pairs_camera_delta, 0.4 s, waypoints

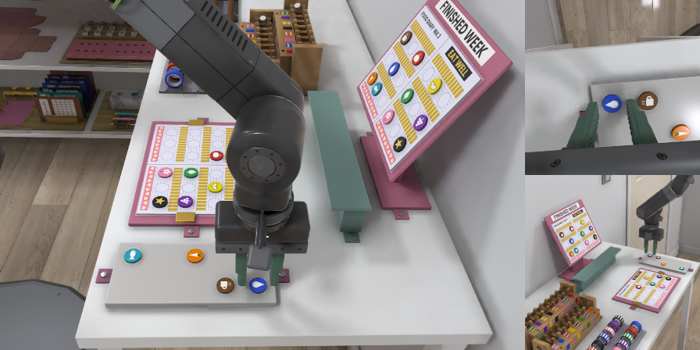R -6 135 643, -5 75 66, -100 -1 -6, 32. Camera 564, 5 -75 -66

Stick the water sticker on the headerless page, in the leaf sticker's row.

position x=-1 y=-1 z=+1 rotation rx=-0.1 ry=+0.1 rz=+0.0
